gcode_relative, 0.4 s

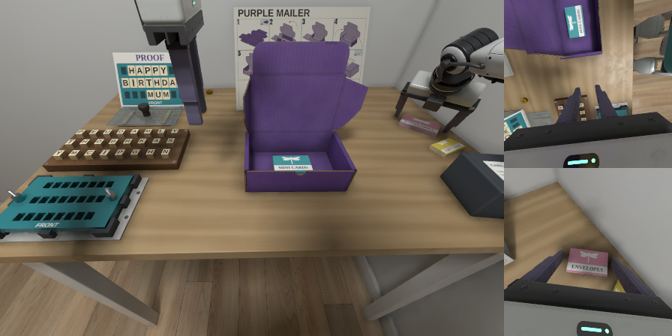R 724 -466 24, 46 -36 -81, -62 -78 0, 118. L 479 127 163, 0 0 -100, -100 -10 0, 36. Base. Head 4 44. Camera 152 5 343, 72 5 -70, 7 -100 0

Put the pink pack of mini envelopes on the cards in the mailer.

T1 G91 G1 X1.1 Y-0.6 Z-4.5 A0.0 B0.0 C0.0 S89.0
